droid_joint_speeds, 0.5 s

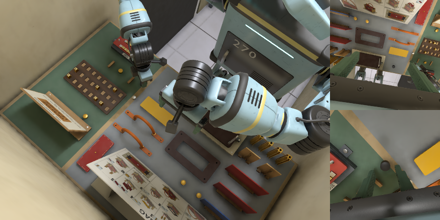R joints 70 73 -91 125 64 -71 -95, 303 -332 41, 1 1 -100, 46 89 1, 44. L joints 117 -2 -81 65 -78 104 -110, 459 -60 399, 0 0 -100, 0 -100 0, 110. Torso joints 506. Base. Camera 726 27 1115, -33 -17 -93, -63 77 9

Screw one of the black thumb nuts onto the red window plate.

[-0.04, -0.03, -0.02, -0.03, -0.05, 0.04, 0.02, 0.60, 0.00, 0.00, 0.00, 0.00, 0.00, 0.00, 0.00, 0.00, 0.000, 0.000, 0.000, 0.000]
